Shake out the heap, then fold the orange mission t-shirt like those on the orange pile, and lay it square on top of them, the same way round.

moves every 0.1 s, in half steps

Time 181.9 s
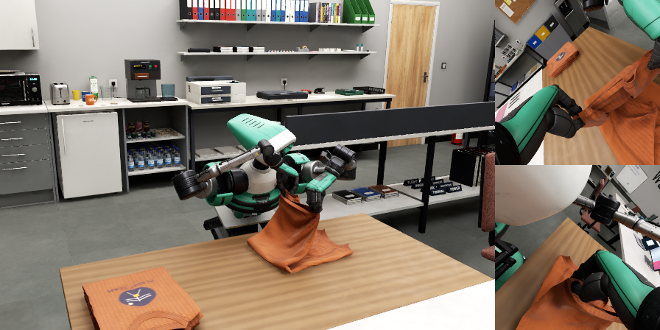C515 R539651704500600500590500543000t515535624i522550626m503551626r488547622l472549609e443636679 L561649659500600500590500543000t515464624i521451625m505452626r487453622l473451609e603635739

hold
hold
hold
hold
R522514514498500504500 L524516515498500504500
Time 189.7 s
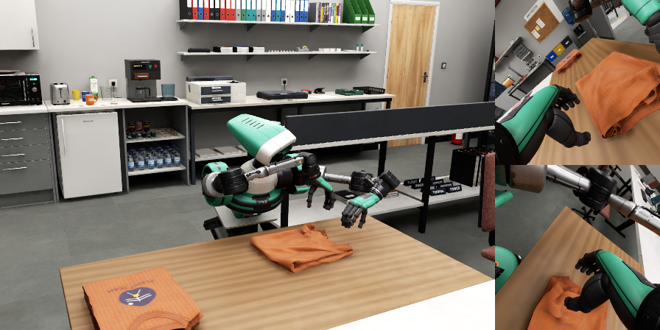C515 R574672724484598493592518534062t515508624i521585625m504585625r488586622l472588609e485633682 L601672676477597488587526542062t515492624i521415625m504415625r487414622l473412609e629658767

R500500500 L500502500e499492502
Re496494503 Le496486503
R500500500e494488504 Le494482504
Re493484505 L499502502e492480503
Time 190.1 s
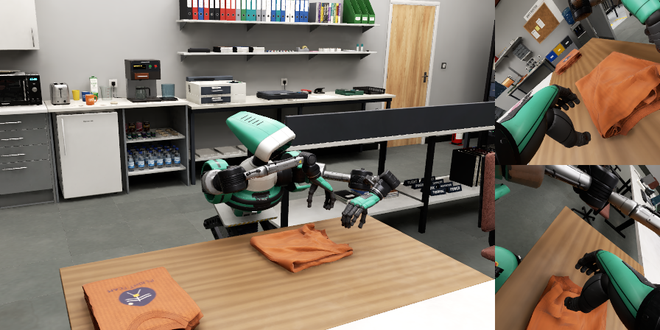C515 R575672724484598493592518534062t515508624i521585625m504585625r488586622l472588609e485632682 L601672676477597489587526542062t515492624i521415625m504415625r487414622l473412609e628656767

R498504499502500501500e492478507 Le491476504
R500502500e491474509 Le488470505
Re490472511 Le487466504
Re492468512 Le484462505
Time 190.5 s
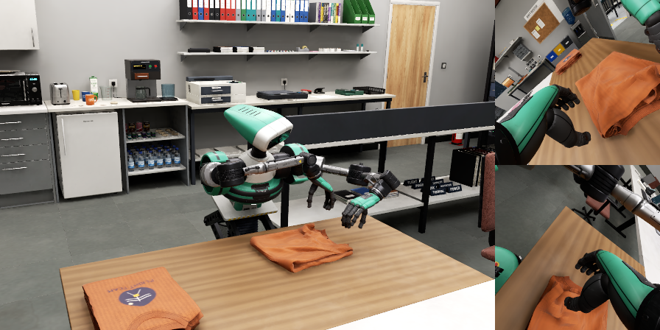C515 R575672724483598494592518535062t515508624i521585625m504585625r488586622l472588609e484626684 L601672676477597489587526542062t515492624i521415625m504415625r487414622l473412609e626651769

Re491466513 Le484462505
Re491464513 Le482460504
Re493464514 Le481460502
R500500500e493464514 L499500502e479460501
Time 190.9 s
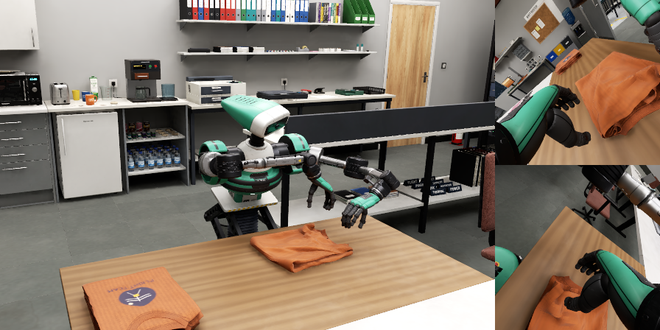C515 R574672724483598494592518535062t515508624i521585625m504585625r488586622l472588609e482619687 L601672676477597489587526542062t515492624i521415625m504415625r487414622l473412609e622642769

R500500500e494466515 Le478462500
Re494466515 L499500502500500500500e477462497
R500500500e495468513 Le478464495
R500500500e496472512 L500500500e479468496
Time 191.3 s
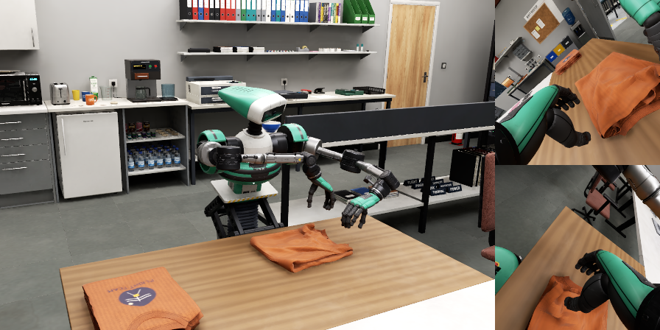C515 R574672724483598494592518535062t515508624i521585625m504585625r488586622l472588609e481612690 L601672676476597489587526542062t515492624i521415625m504415625r487414622l473412609e618635769

Re496476512 L500498500e482470495
R500498500e497478510 Le482474495
Re497480510 L497496501e484478496
R500496500 Le488482496
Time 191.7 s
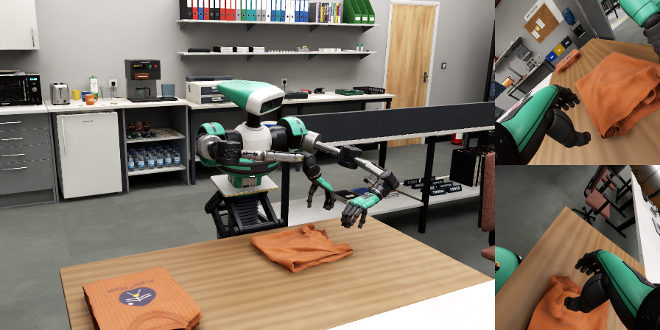C515 R574672724483598494592518535062t515508624i521585625m504585625r488586622l472588609e481608692 L601672676476597489587526542062t515492624i521415625m504415625r487414622l473412609e614629768

L500496500
hold
hold
L500496500
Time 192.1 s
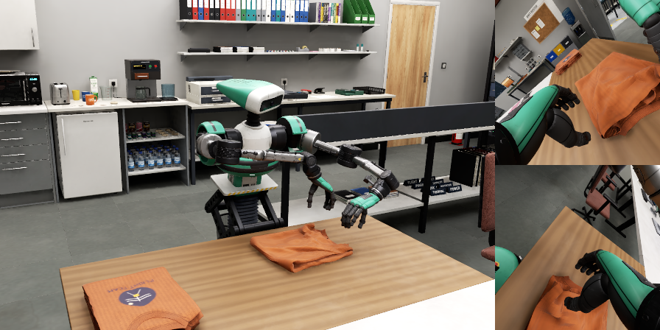C515 R575672724483598494592518535062t515508624i521585625m504585625r488586622l472588609e481607693 L601672676476597489587526542062t515492624i521415625m504415625r487414622l473412609e613628768

hold
hold
hold
hold
B499500493
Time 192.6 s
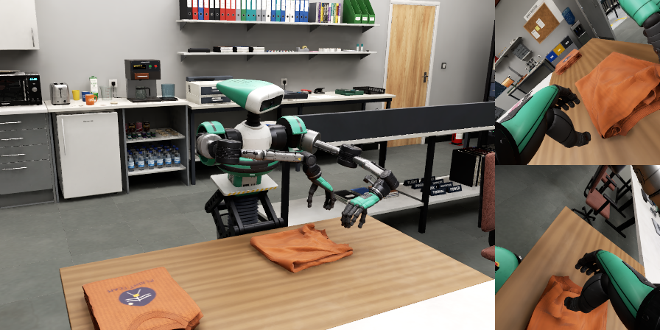C515 R574672724483598494592518535062t515508624i521585625m504585625r488586622l472588609e481607693 L601672676477597489587526542062t515492624i521415625m504415625r487414622l473412609e613628768

B496502477
B493503458
B491504443
B490504435
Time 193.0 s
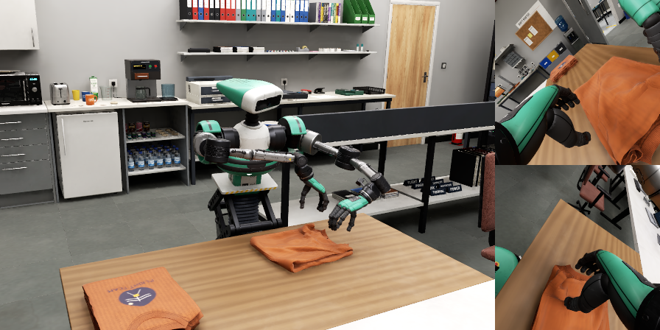C515 R564672718483598496596518523062t515508624i521585625m504585625r488586622l472588609e470607698 L585672668475597492591526531062t515492624i521415625m504415625r487414622l473412609e609628759

B490505434
B491504441
B493503455
B496502474
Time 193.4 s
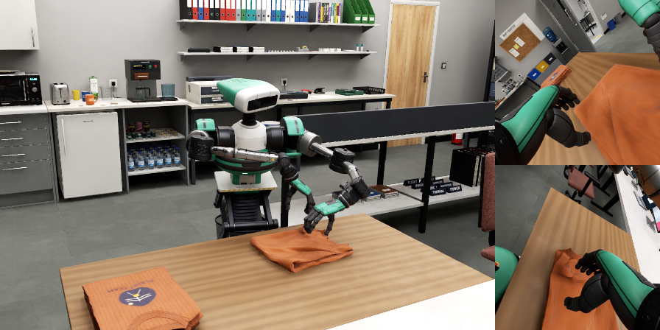C515 R551672712482598499598518508062t515508624i521585625m504585625r488586622l472588609e454607707 L564672660475597496595526517062t515492624i521415625m504415625r487414622l473412609e601628745

hold
hold
hold
hold
